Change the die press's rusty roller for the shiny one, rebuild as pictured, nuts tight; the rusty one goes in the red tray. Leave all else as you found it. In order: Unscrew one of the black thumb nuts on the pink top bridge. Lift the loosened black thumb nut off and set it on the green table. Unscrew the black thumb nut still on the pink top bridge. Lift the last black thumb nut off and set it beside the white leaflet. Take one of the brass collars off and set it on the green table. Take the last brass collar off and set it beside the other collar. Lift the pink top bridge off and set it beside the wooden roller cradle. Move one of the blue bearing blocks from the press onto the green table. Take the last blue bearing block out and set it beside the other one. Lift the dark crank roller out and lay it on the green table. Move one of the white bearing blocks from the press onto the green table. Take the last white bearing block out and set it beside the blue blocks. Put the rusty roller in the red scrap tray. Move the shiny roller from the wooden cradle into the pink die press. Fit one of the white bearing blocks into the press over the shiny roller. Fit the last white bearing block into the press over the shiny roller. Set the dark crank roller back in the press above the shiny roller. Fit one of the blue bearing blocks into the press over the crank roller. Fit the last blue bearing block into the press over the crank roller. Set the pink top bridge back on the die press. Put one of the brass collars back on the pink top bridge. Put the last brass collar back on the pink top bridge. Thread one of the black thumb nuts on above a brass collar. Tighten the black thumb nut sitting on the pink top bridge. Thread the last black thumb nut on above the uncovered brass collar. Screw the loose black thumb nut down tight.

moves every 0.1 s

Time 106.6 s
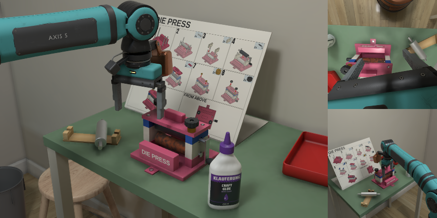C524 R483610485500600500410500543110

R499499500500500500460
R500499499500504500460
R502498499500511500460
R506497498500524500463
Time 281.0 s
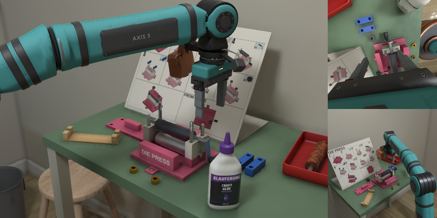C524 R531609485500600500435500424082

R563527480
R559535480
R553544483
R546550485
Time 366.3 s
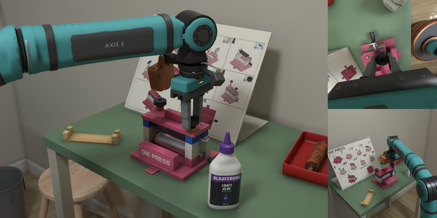C524 R516614477500600500435500424033

hold
R498499499500523500500
R498499499500546500500
R499499499500565500500
R499499500500572500500
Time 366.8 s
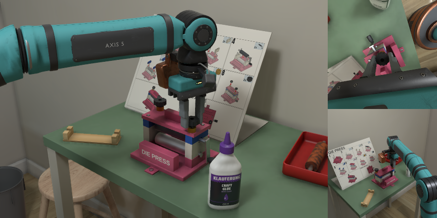C524 R516614477500600500412500452033

R499499500500574500500
R499499500500575500500
R499499499500575500500
R499499499500575499500
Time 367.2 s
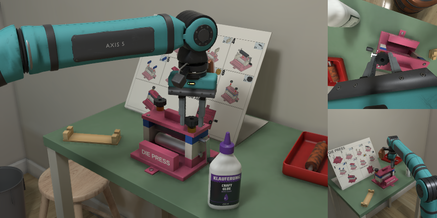C524 R516614477500600500405500532033

R499499499500575499500
R499499499500575500500
R499499499500575500500
R499499499500575500500
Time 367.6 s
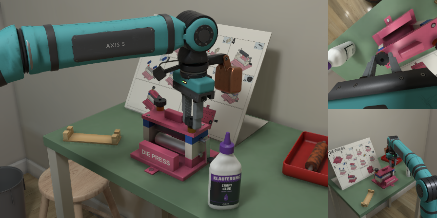C524 R516614477500600500459500591033

R499499499500575500500
R498499499500575500500
R498499499499575500500
R498499499499575500500
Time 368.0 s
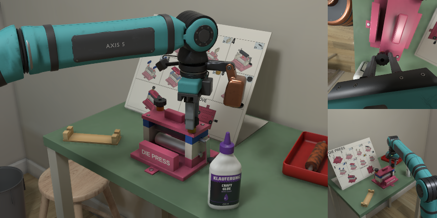C524 R516614477500600500539500592033

R498499499499575500500
R498499499500575500500
R498499499500575500500
R498499499500575500500
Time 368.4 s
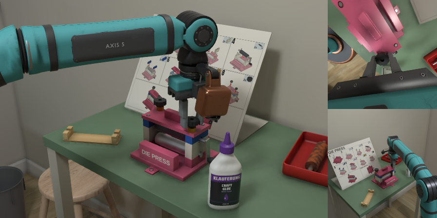C524 R516614477500600500594500534033

R498499499500575500500
R498499499500575500500
R498499499500575501500
R498499499500571501500
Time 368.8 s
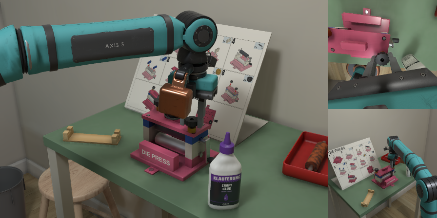C524 R516614477500600500589500454033

R498499499500552500500
hold
R498499499500512500500
hold
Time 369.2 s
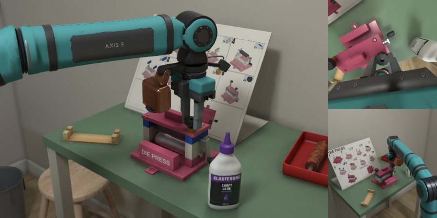C524 R516614477500600500560500420033

hold
hold
hold
R498499499500499500511
hold
